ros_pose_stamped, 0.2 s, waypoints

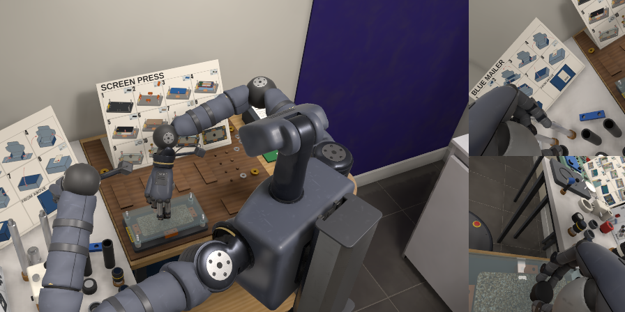R 415 36 85, 0 0 -100, -62 78 0, 21, tips 15 28 124, 25 63 125, 6 64 125, -10 43 56, -22 42 50. L 400 310 321, -1 0 -100, -97 25 0, 14, tips 15 -27 124, 15 -67 125, 6 -43 74, -10 -40 66, -21 -39 60. Base. Camera -383 739 1311, 46 -57 -68, -73 -67 7
right_pose: {position: {x: 0.4146, y: 0.0361, z: 0.0846}, orientation: {x: -0.328, y: 0.945, z: -0.001, w: 0.001}}
right_gripper: {position: 0.0207}
right_thumb: {thumb_x: 0.0151, thumb_y: 0.0279, thumb_z: 0.1238}
right_index: {index_x: 0.0247, index_y: 0.0630, index_z: 0.1254}
right_middle: {middle_x: 0.0059, middle_y: 0.0642, middle_z: 0.1253}
right_ring: {ring_x: -0.0099, ring_y: 0.0430, ring_z: 0.0555}
right_little: {little_x: -0.0218, little_y: 0.0417, little_z: 0.0505}
left_pose: {position: {x: 0.4004, y: 0.3105, z: 0.3208}, orientation: {x: 0.611, y: -0.792, z: -0.001, w: 0.003}}
left_gripper: {position: 0.0137}
left_thumb: {thumb_x: 0.0150, thumb_y: -0.0266, thumb_z: 0.1241}
left_index: {index_x: 0.0150, index_y: -0.0673, index_z: 0.1254}
left_middle: {middle_x: 0.0059, middle_y: -0.0433, middle_z: 0.0737}
left_ring: {ring_x: -0.0101, ring_y: -0.0404, ring_z: 0.0660}
left_little: {little_x: -0.0213, little_y: -0.0388, little_z: 0.0598}
base: {forward: 0.0000, left: 0.0000, turn_left: 0.000}

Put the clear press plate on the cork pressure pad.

right_pose: {position: {x: 0.4149, y: 0.0369, z: 0.0820}, orientation: {x: -0.328, y: 0.945, z: -0.001, w: 0.001}}
right_gripper: {position: 0.0058}
right_thumb: {thumb_x: 0.0193, thumb_y: 0.0603, thumb_z: 0.1102}
right_index: {index_x: 0.0214, index_y: 0.0456, index_z: 0.1191}
right_middle: {middle_x: 0.0051, middle_y: 0.0474, middle_z: 0.1180}
right_ring: {ring_x: -0.0100, ring_y: 0.0428, ring_z: 0.0556}
right_little: {little_x: -0.0211, little_y: 0.0409, little_z: 0.0512}
left_pose: {position: {x: 0.4003, y: 0.3103, z: 0.3209}, orientation: {x: 0.611, y: -0.792, z: -0.001, w: 0.002}}
left_thumb: {thumb_x: 0.0152, thumb_y: -0.0265, thumb_z: 0.1242}
left_index: {index_x: 0.0148, index_y: -0.0670, index_z: 0.1254}
left_middle: {middle_x: 0.0058, middle_y: -0.0432, middle_z: 0.0732}
left_little: {little_x: -0.0205, little_y: -0.0389, little_z: 0.0593}
